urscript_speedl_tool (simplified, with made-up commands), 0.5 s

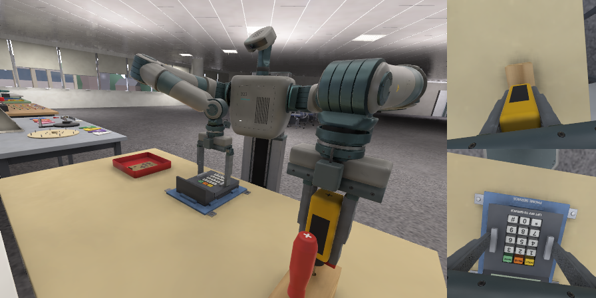R -23 322 736, 0 100 0, 77 0 -63, 125. L 174 246 294, 0 100 0, 74 0 -67, 42. Base. Camera 376, 1 27 96, 100 -5 0

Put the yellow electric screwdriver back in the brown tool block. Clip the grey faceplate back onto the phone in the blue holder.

right: speedl(in_tool([0.001, 0.001, 0.014, 0.00, 0.00, 0.00]), a=5)
right: rq_move(25)
left: speedl(in_tool([0.002, -0.001, 0.002, 0.00, 0.00, 0.00]), a=5)
left: rq_move(115)
set_base([0.000, 0.000, 0.000])
